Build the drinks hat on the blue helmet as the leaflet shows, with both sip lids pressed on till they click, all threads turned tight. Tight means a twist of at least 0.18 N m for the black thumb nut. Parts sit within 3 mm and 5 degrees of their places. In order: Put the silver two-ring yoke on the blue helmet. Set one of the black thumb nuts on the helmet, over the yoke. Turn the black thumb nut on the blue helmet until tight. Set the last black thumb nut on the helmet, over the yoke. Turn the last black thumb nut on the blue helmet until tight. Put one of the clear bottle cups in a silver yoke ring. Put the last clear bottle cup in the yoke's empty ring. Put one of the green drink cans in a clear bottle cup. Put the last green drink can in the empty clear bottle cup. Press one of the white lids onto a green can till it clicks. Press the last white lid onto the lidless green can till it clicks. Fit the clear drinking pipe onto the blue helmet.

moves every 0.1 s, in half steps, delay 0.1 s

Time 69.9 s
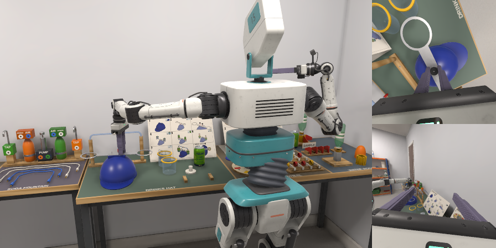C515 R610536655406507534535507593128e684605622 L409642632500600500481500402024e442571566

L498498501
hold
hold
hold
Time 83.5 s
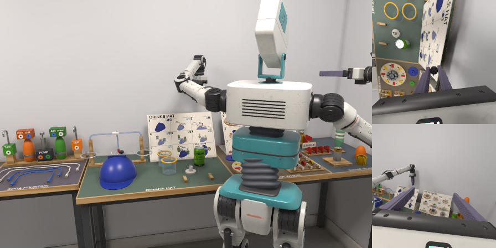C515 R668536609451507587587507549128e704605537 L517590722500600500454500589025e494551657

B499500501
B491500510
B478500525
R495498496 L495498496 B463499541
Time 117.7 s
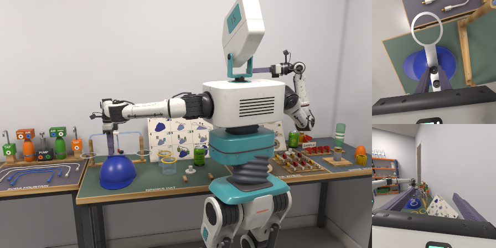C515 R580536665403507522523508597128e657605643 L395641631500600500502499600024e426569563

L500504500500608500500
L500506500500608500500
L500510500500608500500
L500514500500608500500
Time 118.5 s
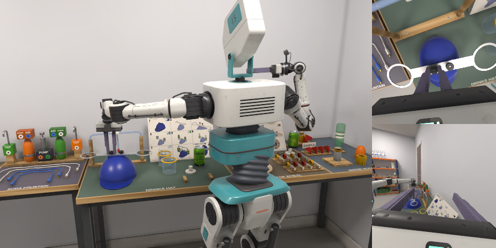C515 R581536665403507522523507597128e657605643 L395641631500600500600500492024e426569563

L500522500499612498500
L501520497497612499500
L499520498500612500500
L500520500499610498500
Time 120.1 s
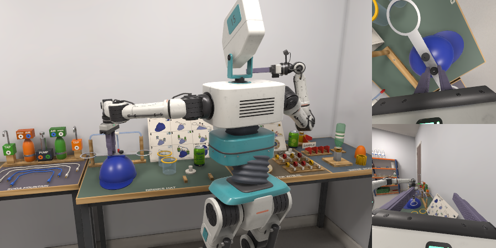C515 R580536665403507522523507597128e658605643 L395641631500600500475500403033e425569563

hold
L500500500
hold
hold
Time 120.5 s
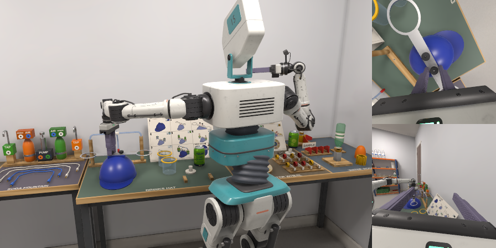C515 R580536665403507522523507597128e658605643 L395641631500600500475500403033e425569563

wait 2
L500498500500468500500
L500498500500442500467
L500500500500458500500
hold
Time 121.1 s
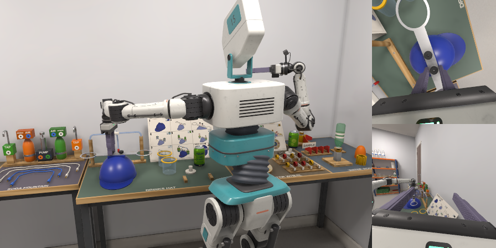C515 R580536665403507522523507597128e657605643 L395641631500600500497500400033e425569563

hold
hold
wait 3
L500508500
L500516500
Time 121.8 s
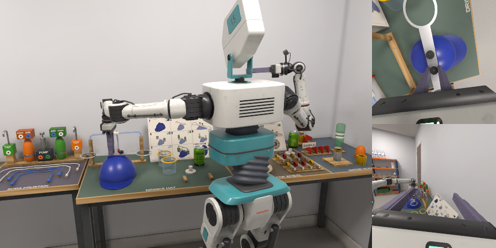C515 R580536665403507522523507597128e657605643 L395641631500600500503500400025e425569563

L500522500
L500530500500508500500
L500532500500548500500
L500530500497590499500
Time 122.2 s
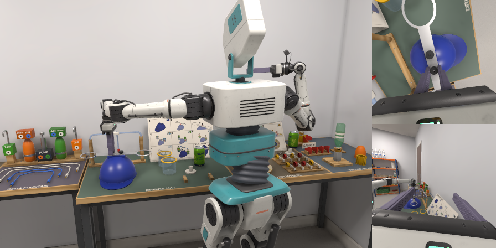C515 R581536665403507522523507597128e657605643 L395641631499600501496501400025e426569563

L497528499497598499500
L498528501500586500500
L498528501500568500500e501502497
L497528502500548500500e499498503
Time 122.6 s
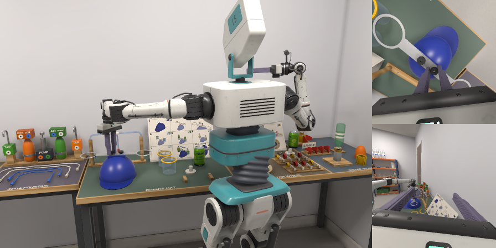C515 R581536665403507522523507597128e657605643 L395642631500600500439500421025e426569563

L498528504500526500500e501504502
L498528504e500506500
Le499504503
hold
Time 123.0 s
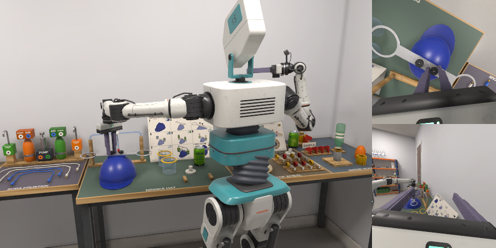C515 R581536665403507522523507597128e657605643 L395642631500600500428500430025e425568563

L498526504500506500510
L498514504500506500508
L498502504
L498498504
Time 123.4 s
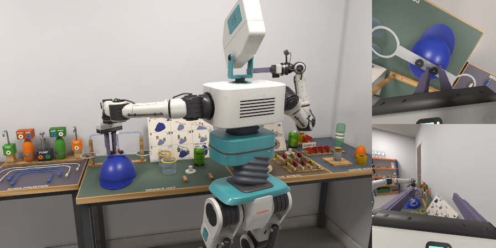C515 R580536665403507522523507597128e658605643 L395642631500600500428500431026e425568563

hold
hold
hold
hold
hold
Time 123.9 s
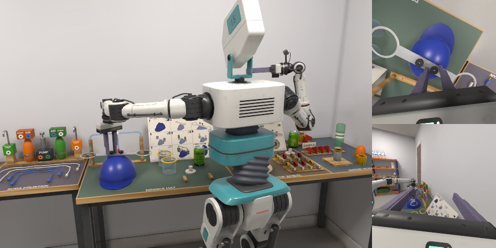C515 R580536665403507522523507597128e658605643 L395641631500600500426500432033e425568563

hold
L500474500
L503448501500498500540
L509442503497488499540
L522454507495478496540
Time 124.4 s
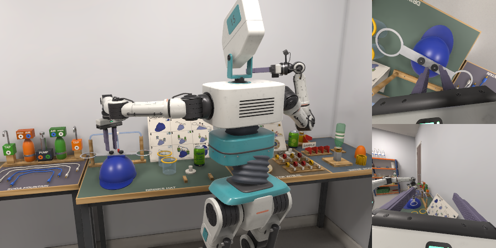C515 R580536665403507522523507597128e658605643 L395634631500600500428500431033e425566562

L539474515496462493540
L553488522493446490540
L560498525492438488534
L564506527494436487500
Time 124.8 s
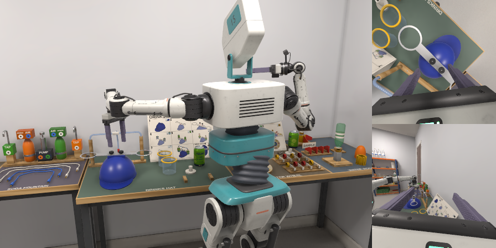C515 R580536665403507522523507597128e658605643 L404629635506600497454500411102e426564566

L564510527497436488500
L563510530498436487500
L563510530500436486500
L563512530503436486500
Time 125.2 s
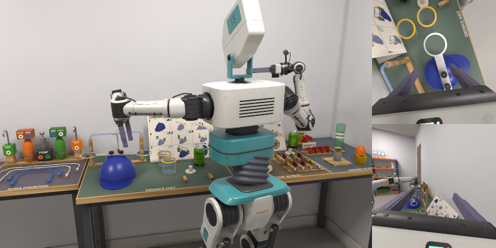C515 R580536665403507522523507597128e658605643 L418631641517599500501500400106e427566569

L562514531503436486500
L560514532504436485500
L560514532506436487500
L560514532508436490500
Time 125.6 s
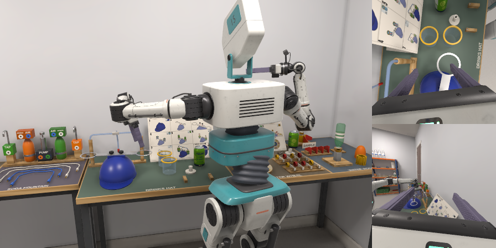C515 R580536665403507522523508597128e658605643 L432633648524596512547500412106e426569566

L558514533509436489500
L557514534511436491500
L554516534512436492500
L554516534512434492500e500504493
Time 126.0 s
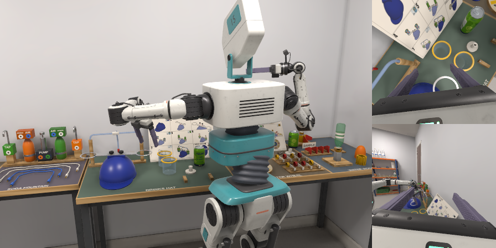C515 R580536665403507522523507597128e658605643 L445637656520593530583501444106e425571561

L553518532513434494500e501504502
L553516532514436496500
L551516529512438497500
L545514528513442498500
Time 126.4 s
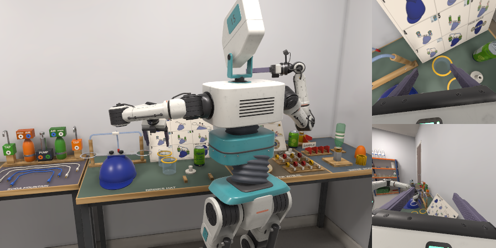C515 R580536665403507522523507597128e657605643 L456640663504589545599500490106e426573562

L534510523512452499500
L526508517507464500500
L511504509504480499500
L504502502
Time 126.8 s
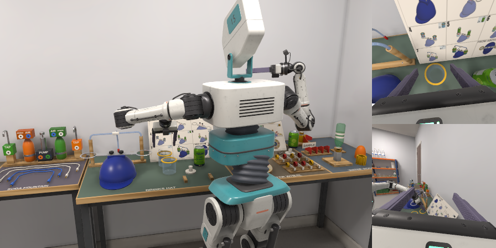C515 R580536665403507522523508597128e657605643 L464643667489586550598500521106e429578571

hold
hold
hold
L497526499
L496552498
